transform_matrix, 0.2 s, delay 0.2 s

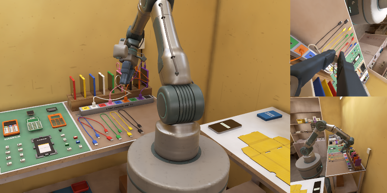R 488 161 166, -52 25 -82, -67 47 57, 11. Base. Camera -764 212 622, 91 -11 -39, -11 -99 3
matrix: -0.522 -0.675 -0.521 0.488 -0.849 0.468 0.246 0.161 0.078 0.571 -0.817 0.166; gripper: 0.011
base: 0.000 0.000 0.000

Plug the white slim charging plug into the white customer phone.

matrix: -0.328 -0.847 -0.419 0.526 -0.936 0.232 0.264 0.186 -0.126 0.478 -0.869 0.188; gripper: 0.008
